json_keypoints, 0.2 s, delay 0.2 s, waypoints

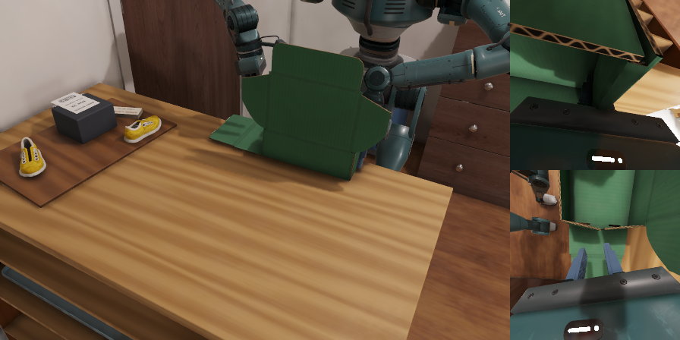R 455 -170 110, 5 29 -96, 93 33 15, 32. L 480 113 21, 41 0 -91, -5 100 -2, 9. Base. Camera 1384 319 653, -71 -38 -59, -48 88 1
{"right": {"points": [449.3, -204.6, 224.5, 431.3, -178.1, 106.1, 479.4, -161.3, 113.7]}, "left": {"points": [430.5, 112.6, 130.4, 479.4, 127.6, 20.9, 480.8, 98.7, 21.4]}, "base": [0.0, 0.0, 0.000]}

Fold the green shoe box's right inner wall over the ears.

{"right": {"points": [429.0, -286.9, 208.3, 426.3, -239.4, 96.8, 450.2, -218.0, 110.8]}, "left": {"points": [430.7, 117.2, 115.9, 483.9, 128.8, 8.5, 484.9, 108.8, 8.7]}, "base": [0.2, 0.6, 0.000]}
